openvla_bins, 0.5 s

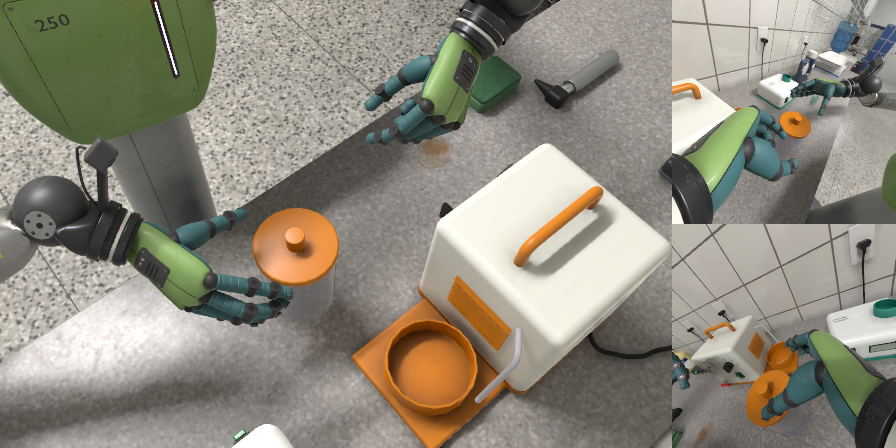R -87 35 736, 78 -11 62, 47 76 -45, 96, tips 15 -12 123, 21 106 124, 4 106 125, -13 107 122, -28 104 102. L 48 -126 787, -77 33 55, -2 -87 50, 22, tips 15 -21 125, 16 -73 126, 6 -43 74, -10 -40 66, -21 -39 59. Camera 1764, 1 -50 -87

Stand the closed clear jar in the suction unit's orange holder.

129 119 141 123 111 119 255 128 128 128 128 128 128 128 128 128 128 128 128 128 128 128 128 128 128 128 128 128 57 128 128 128 128 128 128 128 128 128 128 128 128 128 128 128
